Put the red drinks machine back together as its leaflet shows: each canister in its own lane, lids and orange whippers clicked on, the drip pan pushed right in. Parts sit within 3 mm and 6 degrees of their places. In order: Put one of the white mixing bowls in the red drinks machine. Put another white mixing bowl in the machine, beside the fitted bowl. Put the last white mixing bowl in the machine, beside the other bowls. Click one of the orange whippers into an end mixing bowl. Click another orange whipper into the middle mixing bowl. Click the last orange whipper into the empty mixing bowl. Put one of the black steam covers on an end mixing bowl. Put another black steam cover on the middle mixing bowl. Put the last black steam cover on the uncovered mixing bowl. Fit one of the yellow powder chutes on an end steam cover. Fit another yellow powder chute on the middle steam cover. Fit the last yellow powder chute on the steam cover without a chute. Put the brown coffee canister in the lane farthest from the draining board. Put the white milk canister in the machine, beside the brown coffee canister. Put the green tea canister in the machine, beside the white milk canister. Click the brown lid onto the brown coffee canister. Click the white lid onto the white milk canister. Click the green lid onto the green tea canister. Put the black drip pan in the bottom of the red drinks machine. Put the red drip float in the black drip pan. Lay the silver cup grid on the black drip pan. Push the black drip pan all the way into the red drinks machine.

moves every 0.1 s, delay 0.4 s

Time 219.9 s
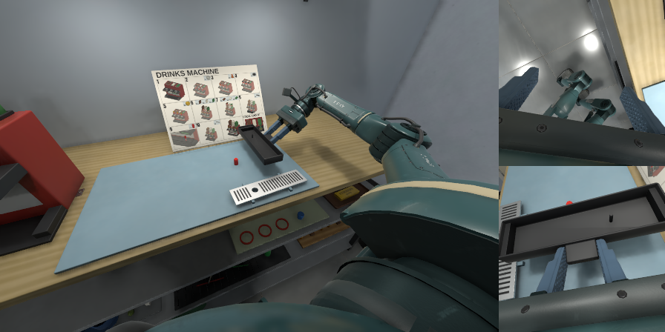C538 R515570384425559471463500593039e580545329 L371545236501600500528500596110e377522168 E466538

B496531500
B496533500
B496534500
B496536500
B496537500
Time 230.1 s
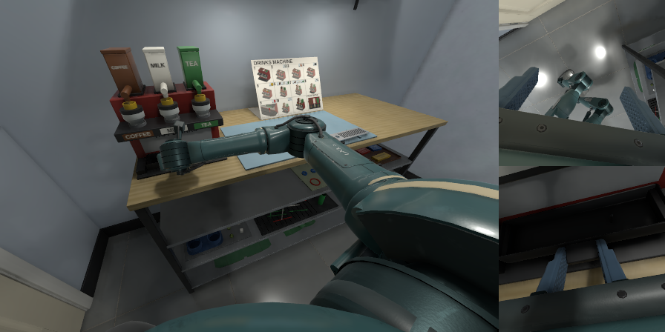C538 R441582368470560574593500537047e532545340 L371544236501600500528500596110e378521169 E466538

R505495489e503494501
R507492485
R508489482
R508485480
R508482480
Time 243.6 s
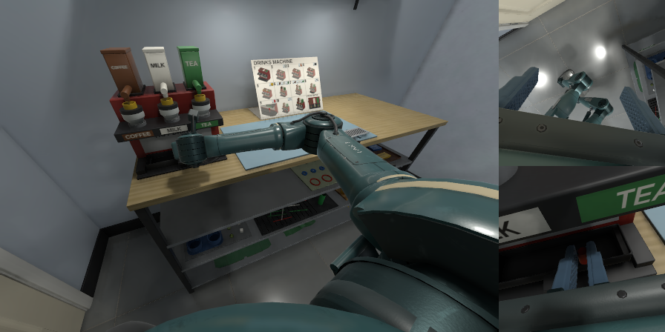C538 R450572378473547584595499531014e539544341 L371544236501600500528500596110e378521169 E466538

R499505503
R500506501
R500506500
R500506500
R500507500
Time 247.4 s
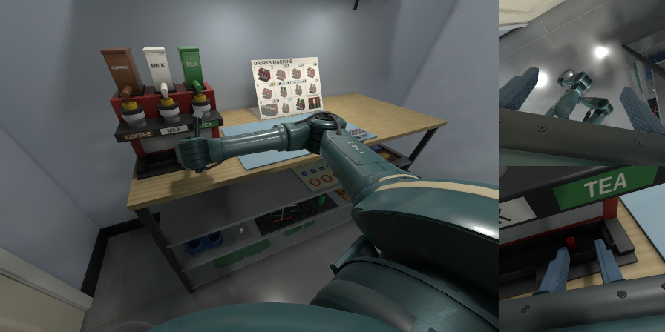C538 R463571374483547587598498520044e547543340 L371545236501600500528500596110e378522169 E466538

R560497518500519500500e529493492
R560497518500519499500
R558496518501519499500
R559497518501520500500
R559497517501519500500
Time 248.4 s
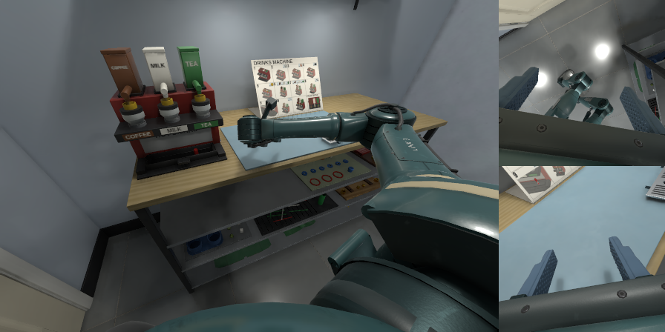C538 R526567393543545578588499452071e576537333 L371545236501600500528500596110e378522169 E466538

R557497515500519500500e509500494
R557497515500519500500e506499496
R556497515501519499500
R549502513501516499500
R536512509501512500500
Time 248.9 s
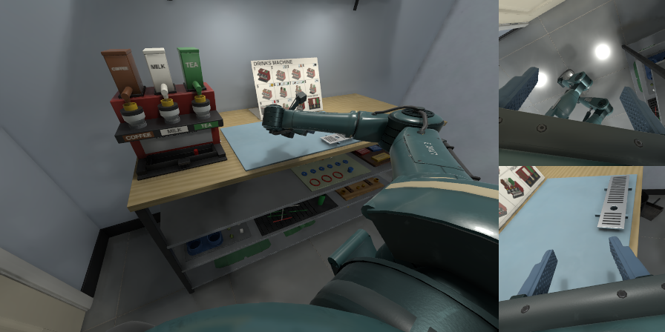C538 R557566402568544559566499425071e583537329 L371545236501600500528500596110e378522168 E466538

R521514505501507500500
R509509502
hold
hold
hold
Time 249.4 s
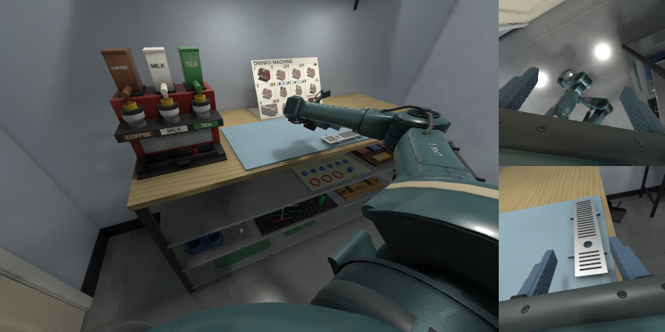C538 R582569408582544537541500409071e583538329 L371545236501600500528500596110e378522168 E466538

hold
R501512501
R502523501500500501500
R501525501
R500520500
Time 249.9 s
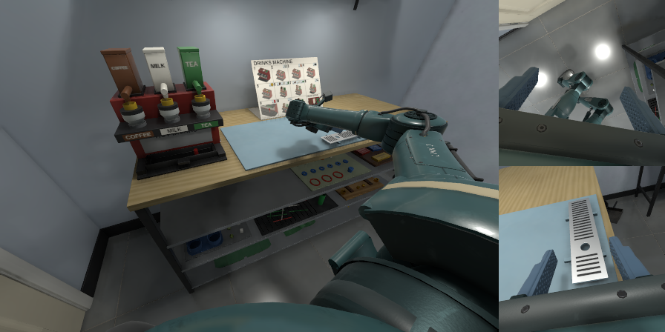C538 R583570408582544537541500409071e583538329 L371545236501600500528500596110e378522168 E466538

R500518500
R500517500
R500510500
hold
R500500500
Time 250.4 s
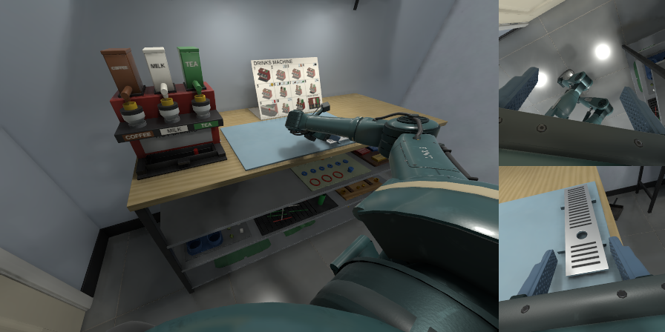C538 R583581408582544536540501409071e582541330 L371545236501600500528500596110e378522168 E466538

R500500500501500500460
R500500500501500500460
R500500500500500500460
R500500500500500500460
R500500500500500500490
R500500500500500500490
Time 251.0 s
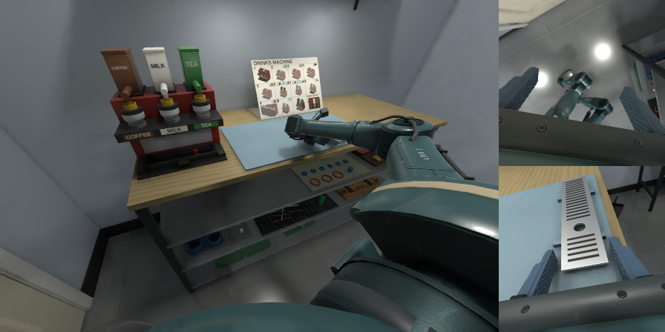C538 R583584409582544537540501409064e582542330 L371545236501600500528500596110e378522168 E466538

R500498500499500500490
R500490500
R500481500
R500476500
R499477500
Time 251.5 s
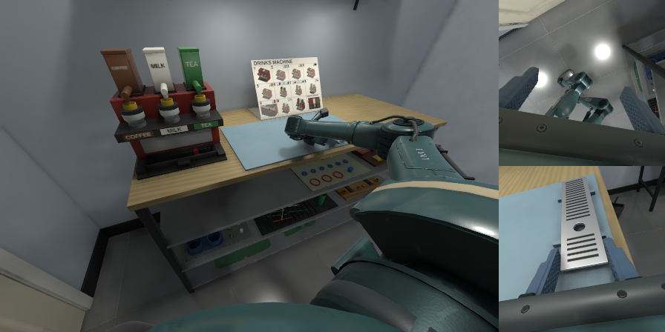C538 R583583408582544537541501409057e582542330 L371545236501600500528500596110e378522168 E466538

R500486500
hold
hold
hold
R497496497501492499500
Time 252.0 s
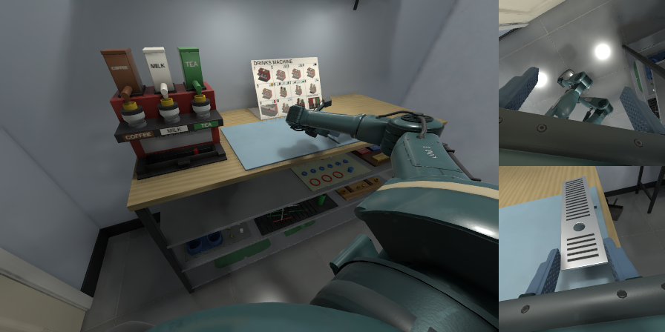C538 R583574409582545537541501409057e583539329 L371545236501600500528500596110e378522169 E466538

R494493495501484499500
R493492493501480499500
R493493493501480499500
R492492493501480499500
R493492493500481499500
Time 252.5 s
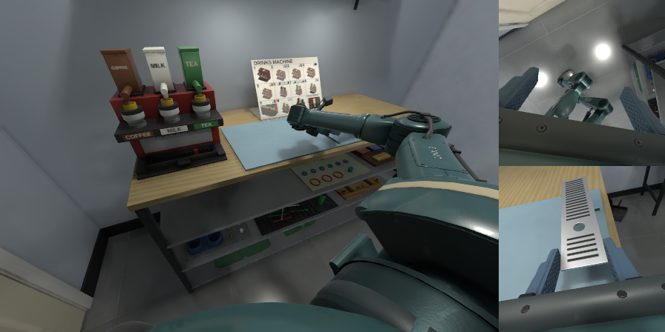C538 R582572407577544546551501414057e588539326 L371545236501600500528500596110e378522168 E466538

R492492493500481498500
R492492493501481499500
R492492492501480499500
R492492491501480499500
R491492491501480499500e518502471
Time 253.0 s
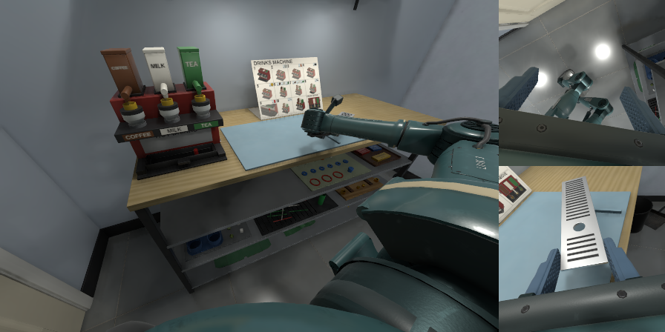C538 R578568404556542571579500438057e602538313 L371545236501600500528500596110e378522168 E466538

R491493492500481499500e516504472 Le499502501
R491493491500481499500
R491492491501480499500
R491493490501480499500
R490492490501480499500
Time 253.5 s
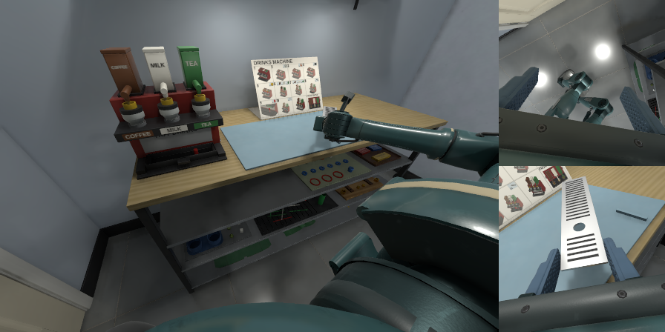C538 R573564399527540588596499471057e612538298 L371544236501600500528500596110e378522169 E466538

R490493490501481499500
R490493489501481499500
R490493489501480499500
R489493489500480499500
R490493489500482499500
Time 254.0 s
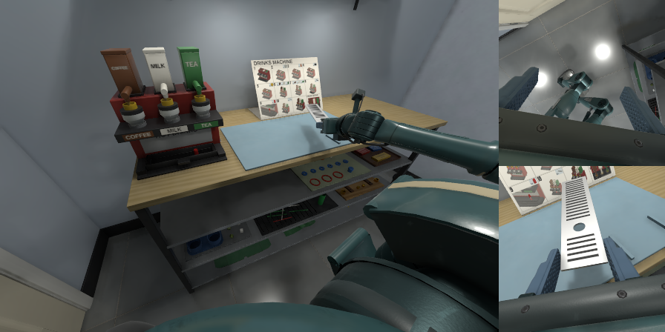C538 R568560394494539592600497507057e617538284 L371545236501600500528500596110e377522169 E466538

R490494489501483499500
R491495491501485500500e498477494
R493495493501487500500e499491496
R494495493501488500500
R493495492501488500500
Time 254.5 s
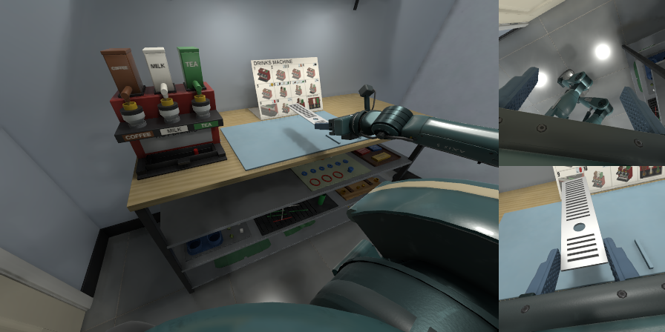C538 R562557388464539585591495541057e618528276 L371545236501600500528500596110e377522169 E466538

R489495490501484499500
R486495488501481499500
R484494487501479499500
R484494487501479499500
R484495487501480500500
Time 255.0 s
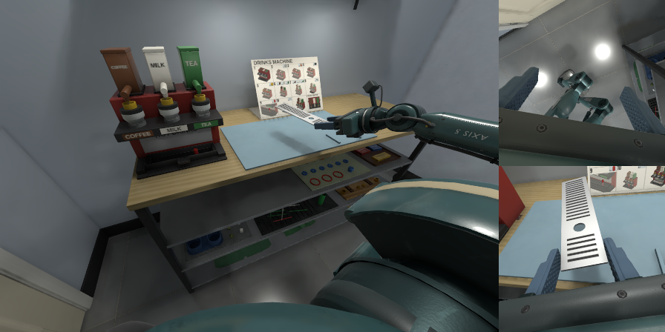C538 R558554384445538574579494562057e619532274 L371544236501600500528500596110e377522169 E466538

R484495486501481500500
R484495486501481499500
R483496487501480499500
R482498487500480499500
R479498487500480500500
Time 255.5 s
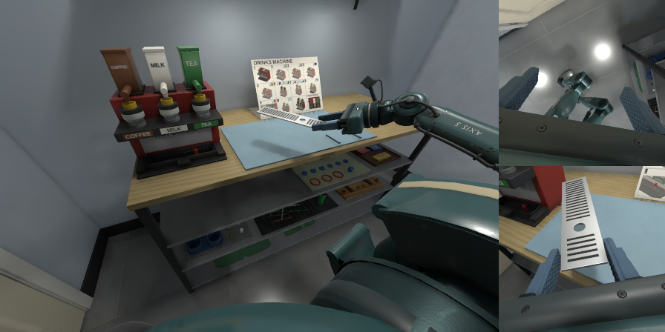C538 R550551377422538549550492586057e618541280 L371544236501600500528500596110e377522169 E466538

R477498488500481500500
R475499488501481499500
R471502488501480499500
R464505489500481500500
R455509493500483500500
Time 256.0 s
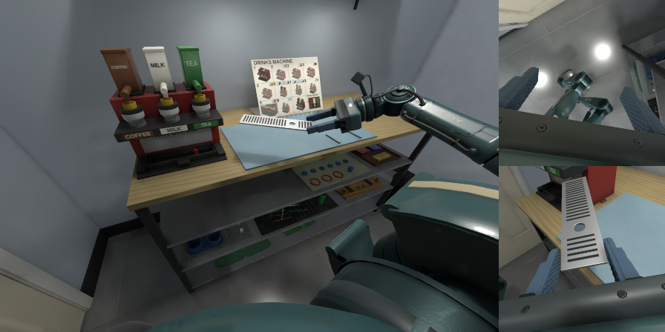C538 R540550370410540518516490598057e615541290 L371544236501600500528500596110e377522169 E466538

R448512496501485500500
R446515500501490500500
R445517502500493500500
R446517503500494500500
R446518503500495500500e467494532 Le500499500
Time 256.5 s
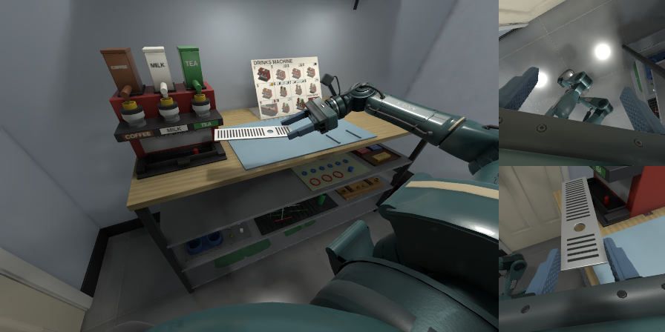C538 R519553365410541488483489598057e606537307 L371544236501600500528500596110e377522169 E466538

R446518503500495500500
R446517504501495500500
R446518504500495500500
R449518504500495501500
R460521503501496501500
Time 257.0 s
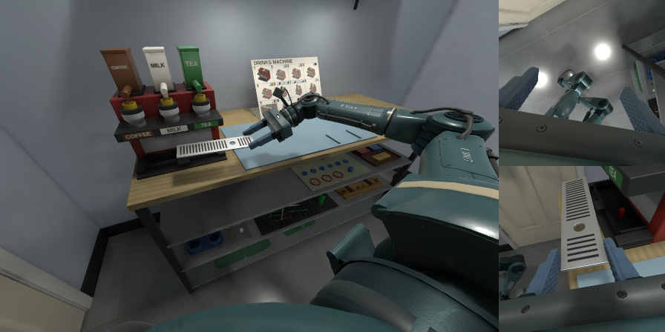C538 R490563367412542478471489595057e590535325 L371545236501600500528500596110e377522169 E466538

R474520502500498500500
R488512501
hold
hold
R497499509
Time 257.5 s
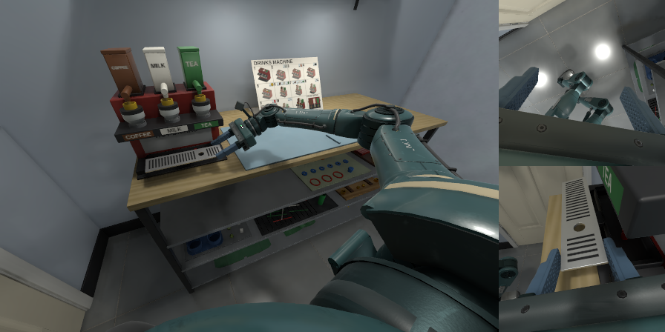C538 R467573368414542471463489592057e570538336 L371545236501600500528500596110e377522169 E466538

R493499518500501501500e483499506
R491501522
R492502522
R492504521
R492504520
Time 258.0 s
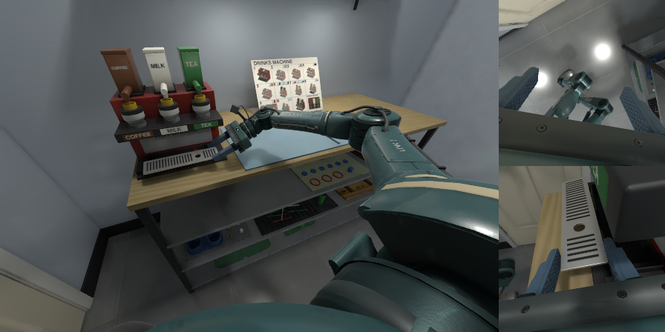C538 R464575372414542471463489592057e565539337 L371545236501600500528500596110e377522169 E466538

R494506513
R498507506
R500504501
R500501500
hold
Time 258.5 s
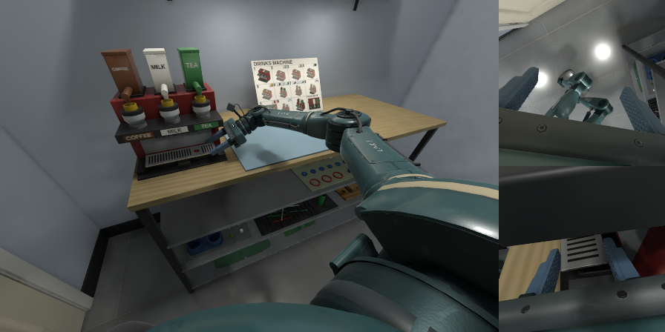C538 R460577382414542471464489593057e554542340 L371546236501600500528500596110e378523168 E466538

hold
R500500500
R499501500500500500510
R499501500500500500507
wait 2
R502500500
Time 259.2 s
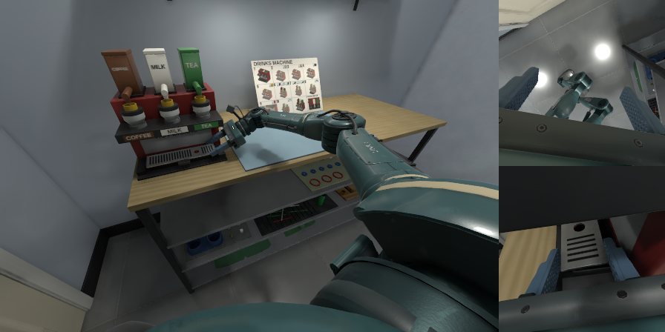C538 R460578383414542471464489593059e553543340 L371545236501600500528500596110e377522169 E466538

R508496502
R515492504
R520490501501500499500
R522491493501500497516
R521492478502500493500
R519494465503501490500
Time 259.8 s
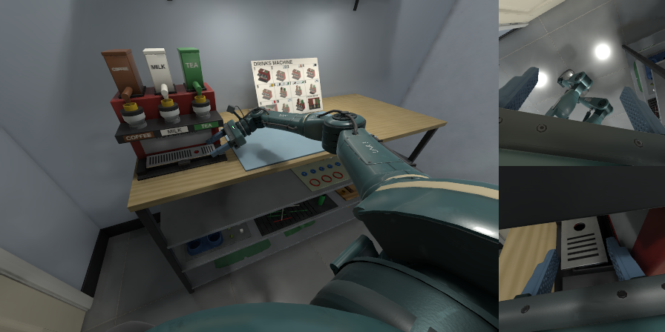C538 R462578383414542471464489593064e555542340 L371545236501600500528500596110e377522169 E466538

R513494461503505489500e539478485
R505496466501510491500 Le501500500
R496497476500515494500
R491498486499518496500
R488500493499519498500
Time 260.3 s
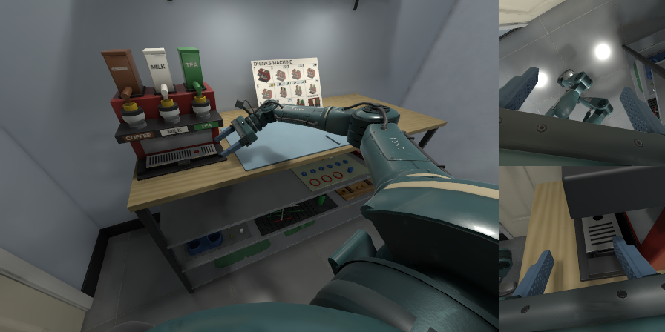C538 R472573373418552475464489593080e573534335 L371545236501600500528500596110e377523169 E466538

R486500496499519499500
R485500498498519500500
R486500499498519500500e490480501
R488500499499516500500e488477501
R490500498499514500500e484472500
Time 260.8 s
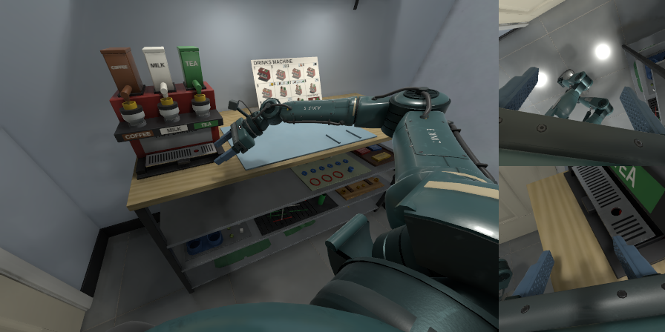C538 R469572364419559499493492599080e579526331 L371544236501600500528500596110e378521169 E466538

R492500499499513500500e482472499
R492501499499513499500e485484501
R491501499498513499500e491502505
R490501499498514500500e494515508
R489500500499516500500
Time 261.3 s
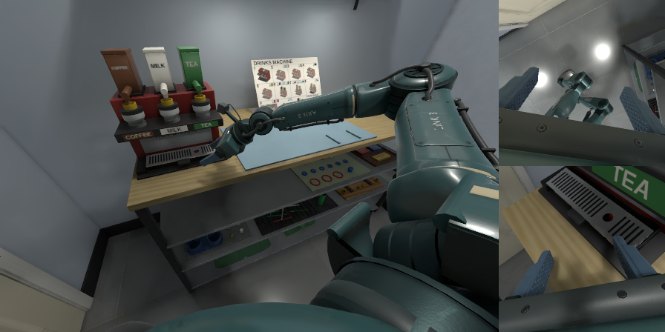C538 R462572363422559521522495597080e572513331 L371545236501600500528500596110e378522169 E466538

R488499500499518500500
R487499498499519501500
R488500498499520501500
R488500497499520500500
R487500497499520500500e464494505
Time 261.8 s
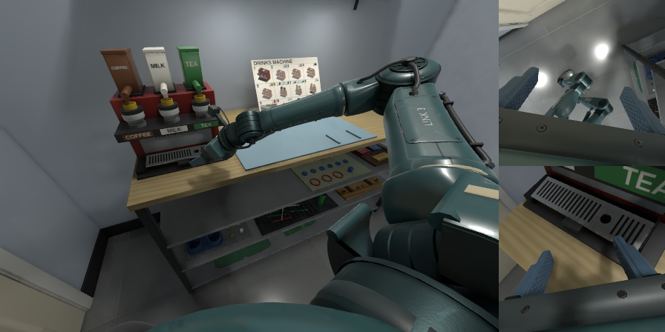C538 R457572362430561538546497589080e566517334 L371545236501600500528500596110e378522168 E466538

R488500497499519500500e463494503
R489500497499519500500e462494501
R489501496498519500500
R488501496498519500500
R488504502499516499500
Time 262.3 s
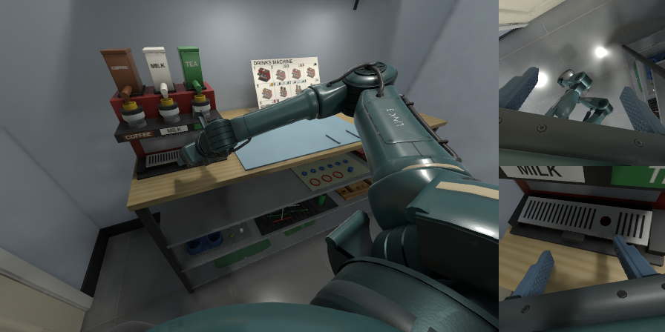C538 R451572360448562559574499567080e549517338 L371545236501600500528500596110e378522169 E466538

R488507508500512499500
R493506507500507500500
hold
hold
R498504505
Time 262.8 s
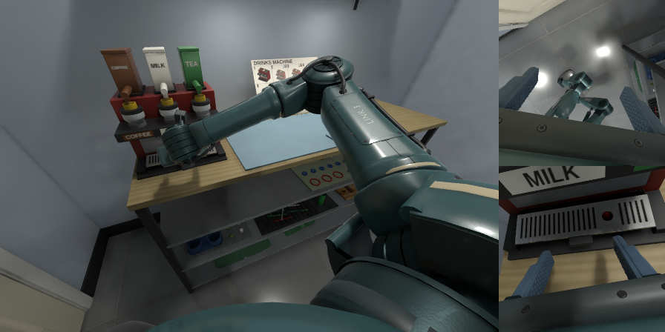C538 R445574360469564570591500540080e530517337 L371545236501600500528500596110e378522169 E466538

R496509510499500501500
R495512512
R495510512499501501500
R496506509
R497501506
